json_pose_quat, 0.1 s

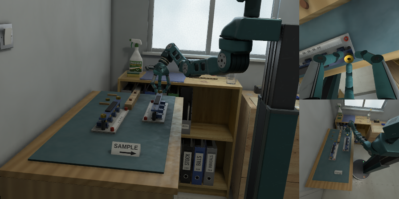R 407 -474 951, 0 0 -100, -77 -64 0, 34, tips 0 -26 153, 22 13 153, -22 13 152. Base. Camera 278 1351 1409, 10 -96 -27, -99 -12 5
{"arm": {"position": [0.407, -0.474, 0.951], "rotation": [0.002, -0.906, 0.423, 0.000], "gripper": 0.034, "thumb": [0.000, -0.026, 0.153], "index": [0.022, 0.013, 0.153], "middle": [-0.022, 0.013, 0.152]}, "base": [0.000, 0.000, 0.000]}

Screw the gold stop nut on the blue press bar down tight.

{"arm": {"position": [0.407, -0.475, 0.950], "rotation": [0.002, -0.905, 0.425, 0.000], "gripper": 0.024, "thumb": [0.000, -0.020, 0.153], "index": [0.017, 0.010, 0.153], "middle": [-0.018, 0.011, 0.152]}}
